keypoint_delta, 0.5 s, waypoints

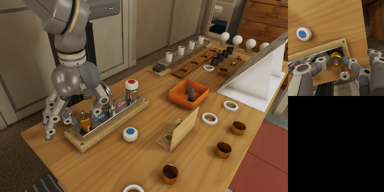R -157 386 410, 0 100 -1, -88 -1 -48, 30, tips 0 -28 176, 30 98 176, 0 25 178, -30 98 175. Base. Camera 468, 3 60 80, 100 -4 0

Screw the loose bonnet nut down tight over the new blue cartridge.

R499500500489499462514500541t500517494i500498501m500474490r500498501 B500500500
